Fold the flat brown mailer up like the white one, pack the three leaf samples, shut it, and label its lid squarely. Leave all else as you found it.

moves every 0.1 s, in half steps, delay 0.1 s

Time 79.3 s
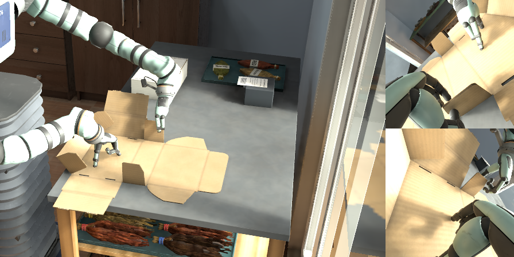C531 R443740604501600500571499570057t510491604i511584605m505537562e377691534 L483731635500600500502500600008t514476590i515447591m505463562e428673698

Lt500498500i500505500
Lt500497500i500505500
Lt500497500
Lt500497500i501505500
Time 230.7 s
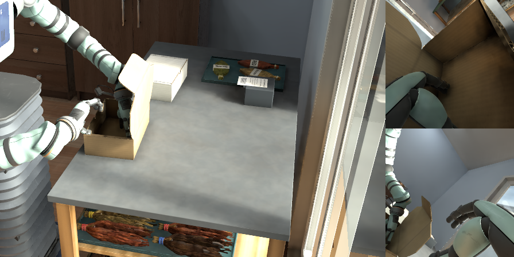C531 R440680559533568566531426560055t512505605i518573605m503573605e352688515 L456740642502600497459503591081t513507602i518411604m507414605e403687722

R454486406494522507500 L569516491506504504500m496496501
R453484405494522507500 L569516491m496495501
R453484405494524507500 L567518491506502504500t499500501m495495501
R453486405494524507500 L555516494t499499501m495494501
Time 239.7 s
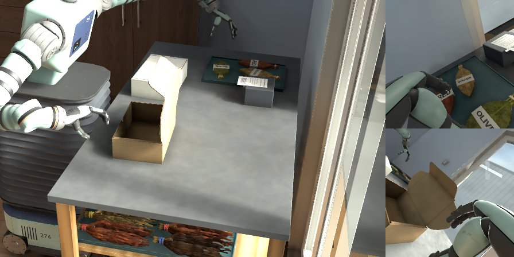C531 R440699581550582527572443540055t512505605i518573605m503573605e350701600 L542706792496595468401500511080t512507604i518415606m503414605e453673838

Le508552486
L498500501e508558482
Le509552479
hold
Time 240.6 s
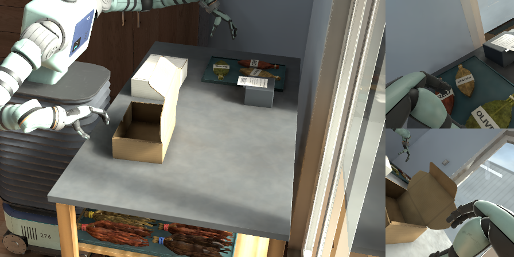C531 R440699581550582527572443540055t512505605i518573605m503573605e350701600 L542706792496595468401500511080t512507604i518415606m503414605e454685835

L503592473497494499500
L501590474e497558475
L499578475500498500500e497552475
L498564477e498542479
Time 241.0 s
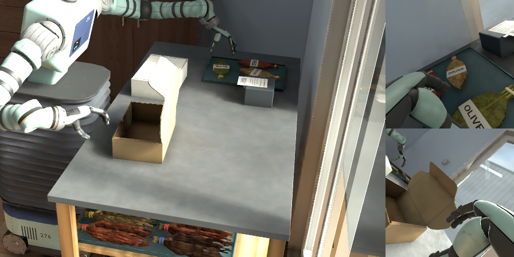C531 R440699581550582527572443540055t512505605i518573605m503573605e350701600 L543725787497594467400500507080t512507604i518415606m503414605e453696831

L497550482
L497540486
L497520493
hold
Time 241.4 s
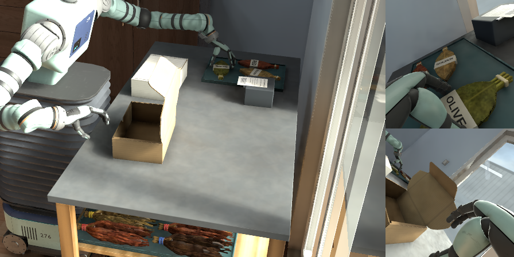C531 R440699581550582527572443540055t512505605i518573605m503573605e350701600 L543737782498594467400500507080t512507604i518415606m503414605e453703828

L498504501t501495500i500502499m500506500
hold
Lt500495500
Lt500496500i500499499m500507501
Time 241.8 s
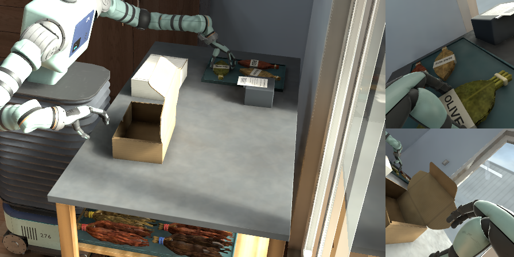C531 R440699581550582527572443540055t512505605i518573605m503573605e350701600 L543737782499594467400501507074t513503605i518419607m504414604e453704827

Lt500495500i500497498m500507501
hold
Lt500501500i500493498m500507501
hold
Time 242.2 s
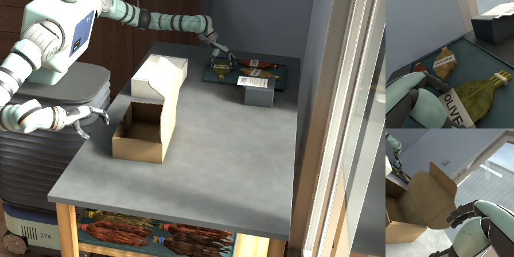C531 R439699581550582527572443540055t512505605i518573605m503573605e350701600 L543737782499594467400501507069t513499604i518420607m504416604e453704827

Lm499507501
Li500496499
Lt500499500m499502501
Lt500494501i500501500m499503501
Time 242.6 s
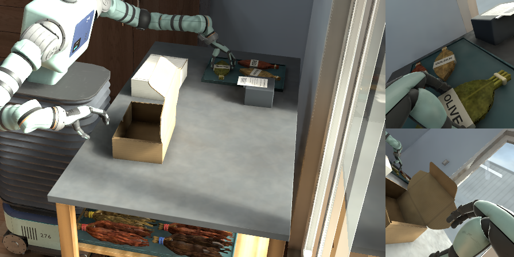C531 R440699581550582527572443540055t512505605i518573605m503573605e350701600 L543737782499594467400501507073t513501604i518416606m504417604e453704827

Lt500492501i500503501m499504501
hold
Li500502501m500505501
hold
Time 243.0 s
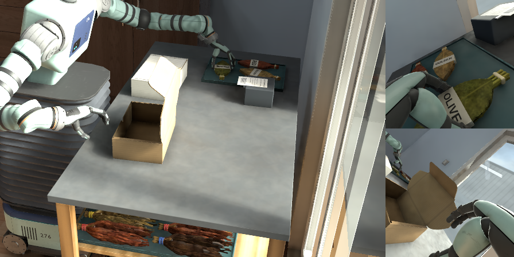C531 R439699581550582527572443540055t512505605i518573605m503573605e350701600 L543737782499594467400501507067t513496605i518416606m504416605e453704827

hold
Lm499505501
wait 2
L496498501
L496494501
L498488501t501498500
L499480503
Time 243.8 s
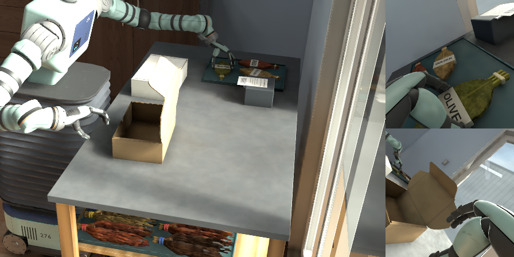C531 R440699581550582527572443540055t512505605i518573605m503573605e350701600 L543737782498594467400501507065t512495605i518417606m504418605e453704828

L499466503t500497500
L498458501i500501500
L498470501
Lt500497500i500501500
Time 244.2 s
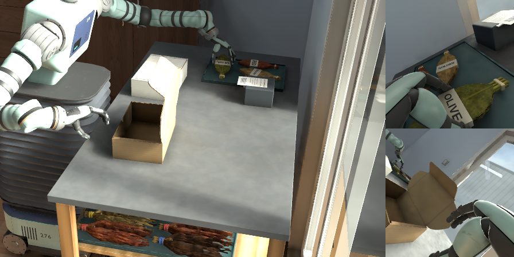C531 R440699581550582527572443540055t512505605i518573605m503573605e350701600 L543731782498594467400500507064t513495605i518418606m503420605e454700829

L498496501m501502500
hold
L498490505t499497500
L499458520m500503500
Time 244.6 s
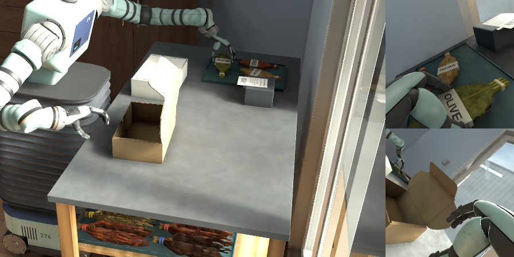C531 R440699581550582527572443540055t512505605i518573605m503573605e350701600 L543730782498594467400500507063t513494605i518418606m504420605e454700829

L497426531
L487426518t500497500
L473442491i500501501
L459462456500502500500
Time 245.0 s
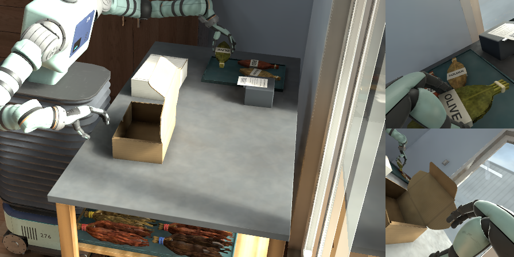C531 R440699581550582527572443540055t512505605i518573605m503573605e350701600 L542718786498594467400500507062t512494605i518418606m504420605e454693833

L449480428t500497500
L442488415500504500500e504506494
L440490411e510510488
L440490411498504501500e517508483
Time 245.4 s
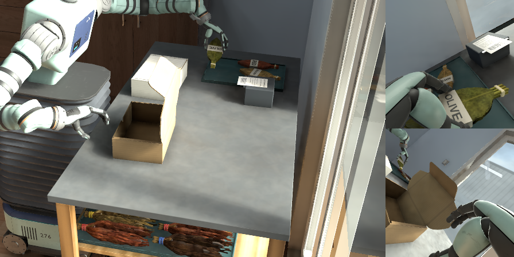C531 R440699581550582527572443540055t512505605i518573605m503573605e350701600 L532713773498595468400501508061t512494605i517420607m504421605e453691834

L440490411e524508478
L440490411
L440490411498504501500
L441488413
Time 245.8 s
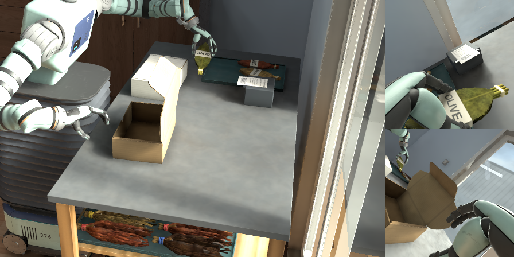C531 R440699581550582527572443540055t512505605i518573605m503573605e350701600 L519711753497595468400501510061t512494605i517420607m504421605e458692830

L441490413499504503500
L441490413
L439488414500504500500t501497500e549512432
L439488414e548510424
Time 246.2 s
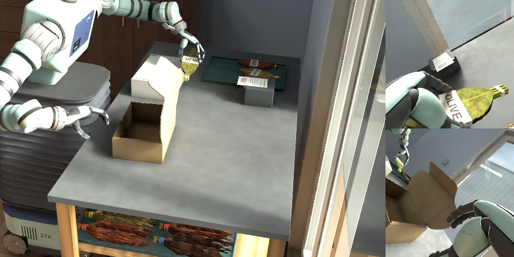C531 R440699581550582527572443540055t512505605i518573605m503573605e350701600 L506710733496594468401500512061t512494605i517420607m504421605e467693820

L441490413e547504416
L443490413498504501500t500497500
L445492412
L449496410
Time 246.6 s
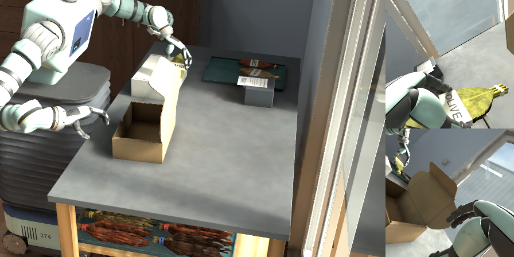C531 R440699580550582527572443540055t512505605i518573605m503573605e350701600 L493708714496595468401500514060t513493605i517420607m504421605e477694801

L452500409
L455504406
L457504405e505502391
L457504405e495502393
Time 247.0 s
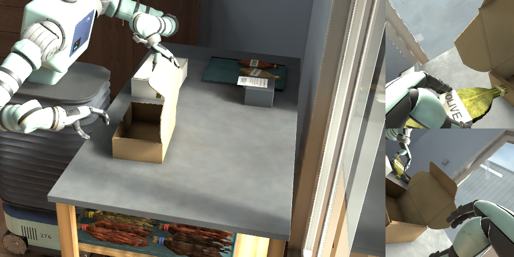C531 R440699580550582527572443540055t512505605i518573605m503573605e350701600 L483709693495594468401500515060t513493605i517420607m504421605e483692778

L460504406e488500395
L465502404e481498400
L473502401e474496403
L479500401
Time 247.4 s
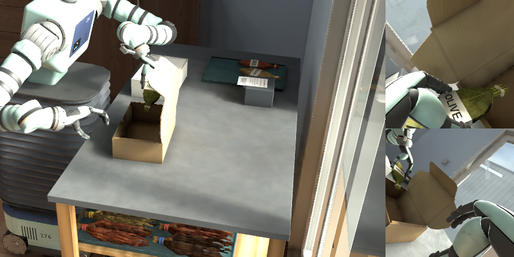C531 R440699580550582527572443540055t512505605i518573605m503573605e350701600 L474711671495595468401500515060t513493605i517420607m504421605e481691755

L483502399t499497500
L487506404
L489516414e466476434
L494540440t500497500e482470458
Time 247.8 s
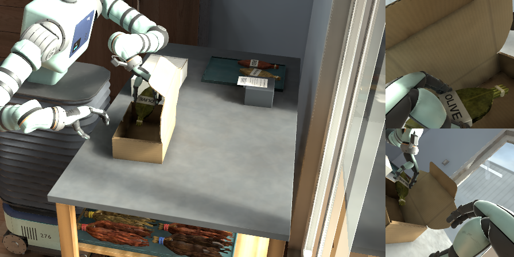C531 R440699580550582527572443540055t512505605i518573605m503573605e349701600 L470712649495595468401500515060t512493605i517420607m504421605e473689735

L504564466e492476479
L510578486e501482491
L512582498e502482493
L511572502e500488494
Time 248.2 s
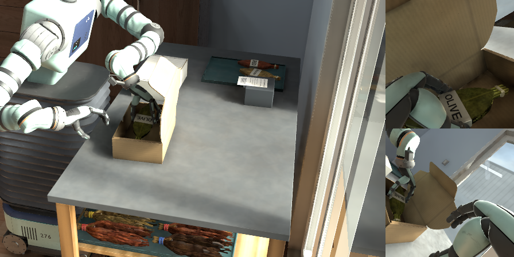C531 R440699580550582527572443540055t512505605i518573605m503573605e349701600 L469726639495595468401500515060t512493605i517420607m504421605e470683729

L508552503500500500500t501498500e495492493
L503526503t500499500m500501500e496498495
Lt500501500m500499500
Lt500501500i500498500m500498500
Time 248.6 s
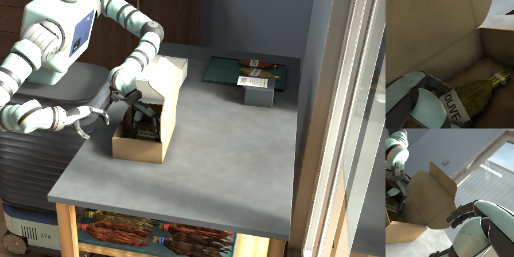C531 R440699580550582527572443540055t512505605i518573605m503573605e349701600 L471738639495594468401500515060t512493605i517420607m504421605e470681727

Lt500502500m500497500
Lt500503500m500497500
Lt500507500i500498499m500495500
Lt500510500i500496499
